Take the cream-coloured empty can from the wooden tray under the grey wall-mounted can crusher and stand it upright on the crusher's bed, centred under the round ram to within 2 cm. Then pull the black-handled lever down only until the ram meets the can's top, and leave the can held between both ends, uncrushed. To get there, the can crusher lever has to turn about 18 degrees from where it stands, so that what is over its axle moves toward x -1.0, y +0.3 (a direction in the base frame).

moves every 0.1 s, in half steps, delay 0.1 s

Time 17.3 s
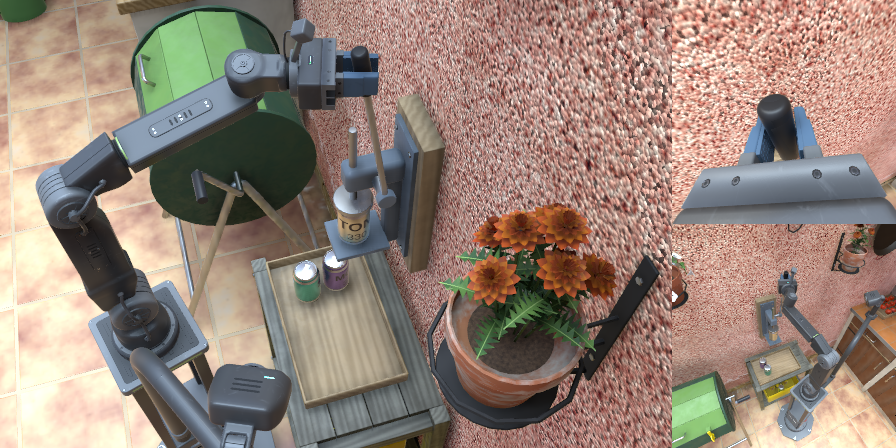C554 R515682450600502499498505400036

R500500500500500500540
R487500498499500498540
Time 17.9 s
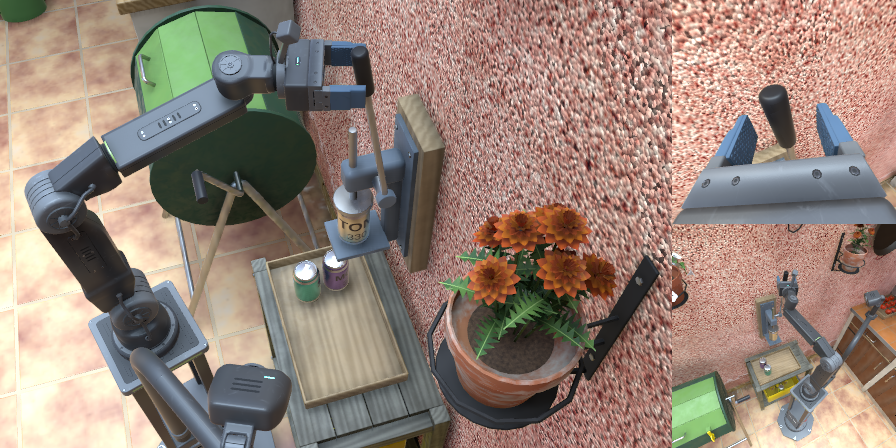C554 R506682449600501498498505400087

R433500502
R441500501
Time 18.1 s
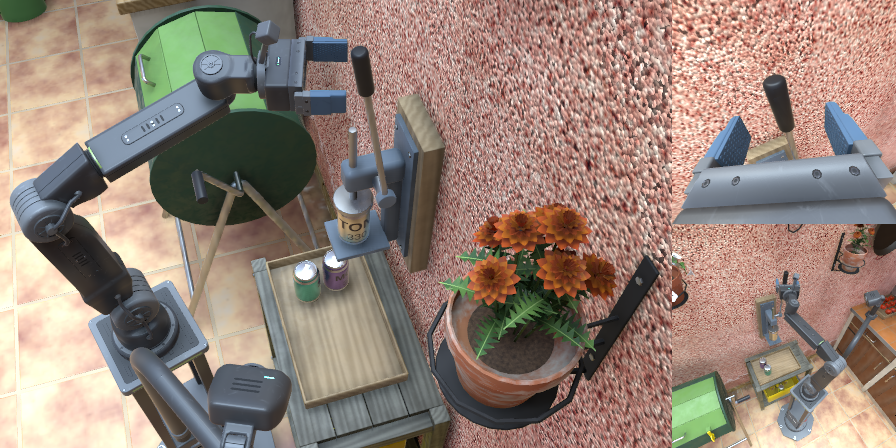C554 R500682449600501498498505400094

R456500500
R473500501
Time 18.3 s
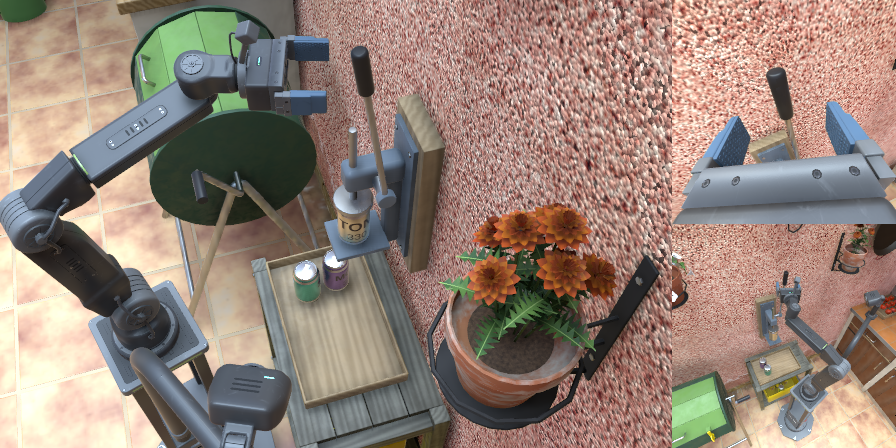C554 R494682449600501498498505400094

hold
hold
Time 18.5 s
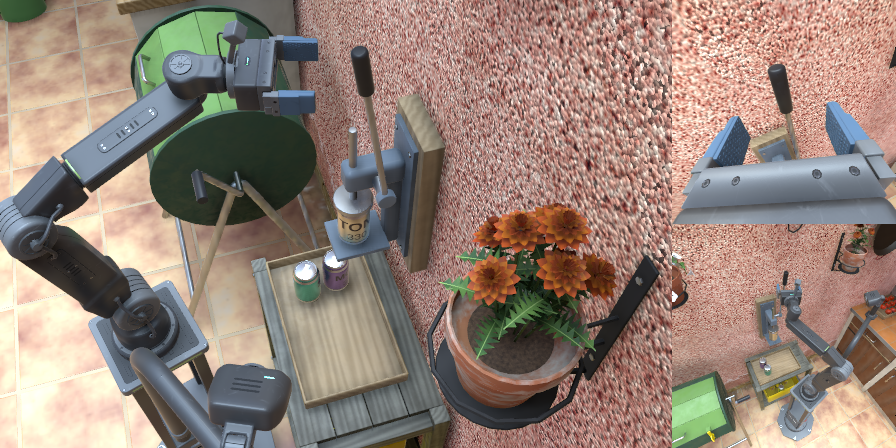C554 R492682450600501498498505400094

hold
hold
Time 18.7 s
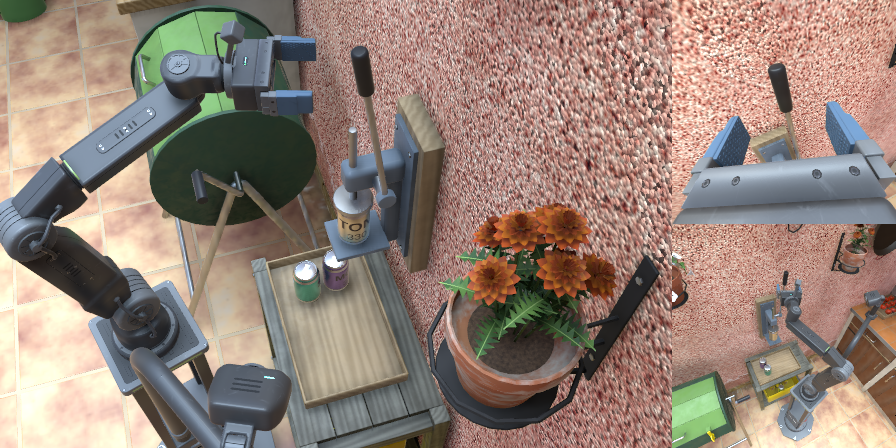C554 R492682450600501498498505400094

hold
hold
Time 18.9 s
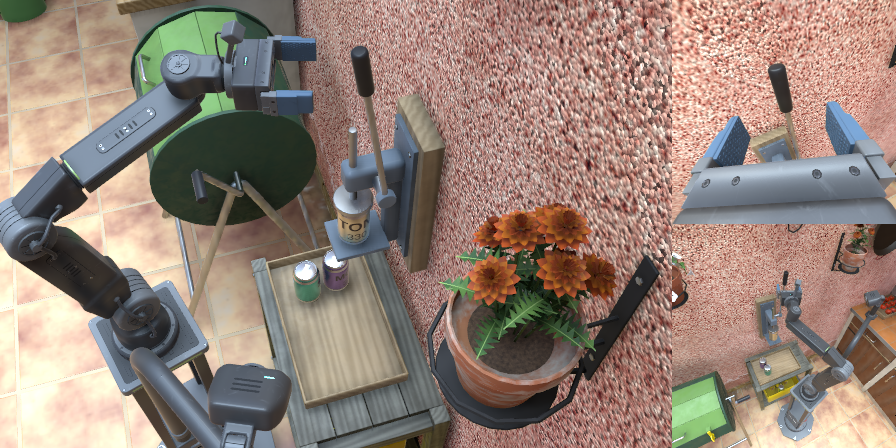C554 R492682450600501498498505400094

hold
hold
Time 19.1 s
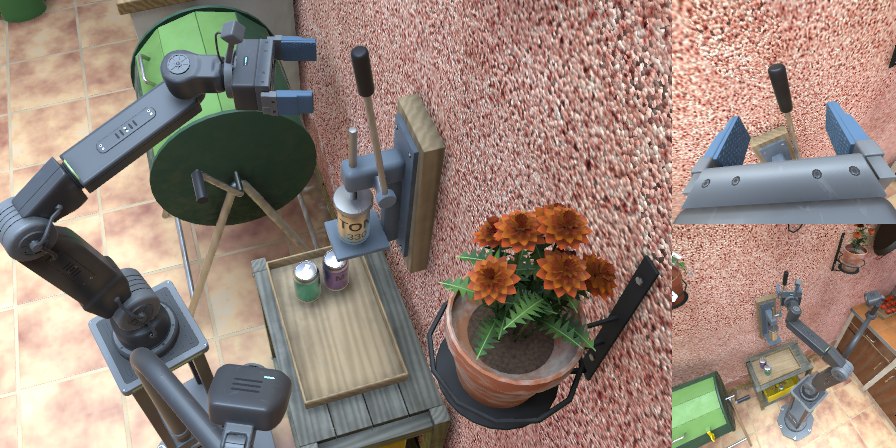C554 R492682450600501498498505400094

hold
hold
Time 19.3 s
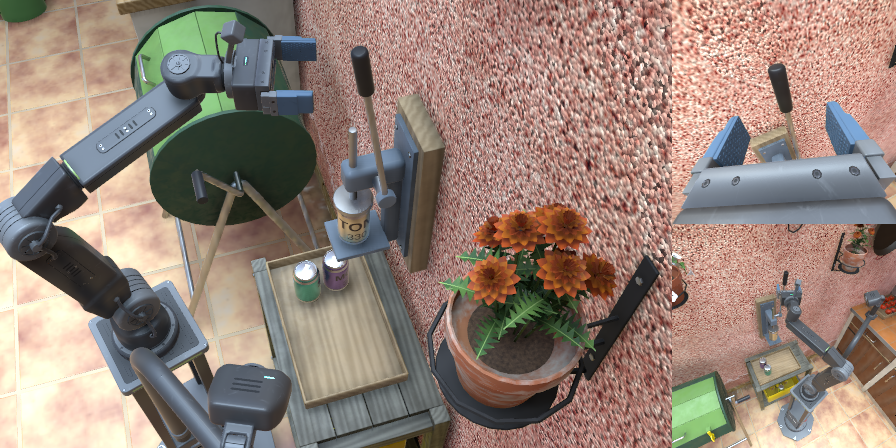C554 R492682450600501498498505400094

done
